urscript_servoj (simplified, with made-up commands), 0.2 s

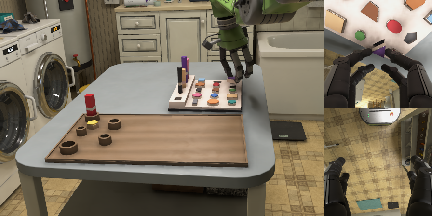R joints -29 -39 91 58 124 143 63, 387 -28 127, 0 0 -100, 0 100 0, 126, tips 18 -74 147, 18 74 147, -18 74 147, -18 -74 147. L joints 28 30 27 38 50 -113 -131, 604 416 52, 14 -17 -97, 78 63 0, 24, tips 19 20 147, 18 -20 146, -18 -15 146, -18 15 146. Torso joints 786. Base. Camera -523 235 401, 87 33 -37, 34 -94 -5
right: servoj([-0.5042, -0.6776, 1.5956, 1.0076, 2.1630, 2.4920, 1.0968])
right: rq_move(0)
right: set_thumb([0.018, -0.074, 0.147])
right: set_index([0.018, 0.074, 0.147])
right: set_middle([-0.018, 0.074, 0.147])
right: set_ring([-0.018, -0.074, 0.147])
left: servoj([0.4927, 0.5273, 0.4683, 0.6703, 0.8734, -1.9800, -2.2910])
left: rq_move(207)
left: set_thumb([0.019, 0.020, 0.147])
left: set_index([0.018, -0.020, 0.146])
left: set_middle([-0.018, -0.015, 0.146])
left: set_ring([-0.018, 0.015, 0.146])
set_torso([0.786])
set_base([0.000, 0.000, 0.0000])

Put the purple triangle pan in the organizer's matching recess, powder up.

right: servoj([-0.5024, -0.6749, 1.5944, 1.0053, 2.1639, 2.4916, 1.0956])
left: servoj([0.4648, 0.5567, 0.4399, 0.6495, 0.8073, -1.9697, -2.2746])
left: rq_move(238)
left: set_thumb([0.019, 0.016, 0.146])
left: set_index([0.018, -0.015, 0.145])
left: set_middle([-0.018, -0.015, 0.145])
left: set_ring([-0.018, 0.015, 0.145])
set_base([0.000, 0.000, -0.0002])
